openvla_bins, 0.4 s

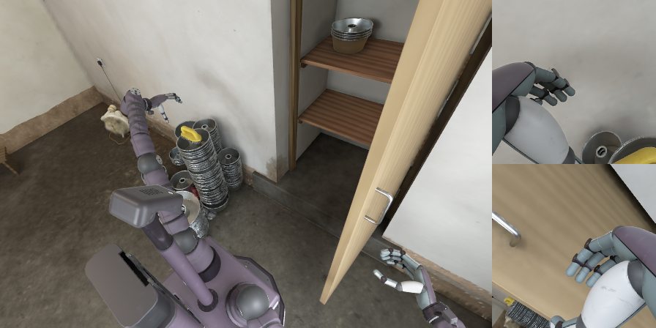R 410 300 784, -78 -29 56, 59 -64 49, 54, tips 15 8 139, 21 77 141, 4 77 141, -13 77 136, -28 80 121. L -404 -292 1447, 43 36 83, -48 87 -13, 114, tips 15 24 137, 21 -109 141, 4 -109 140, -13 -110 136, -28 -111 118. Camera 1710, -11 -67 -73

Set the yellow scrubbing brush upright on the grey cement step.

132 148 150 128 128 128 121 128 128 128 128 128 128 128 128 128 128 128 128 128 128 128 131 148 150 128 128 128 255 128 128 128 128 128 128 128 128 128 128 128 128 128 128 128
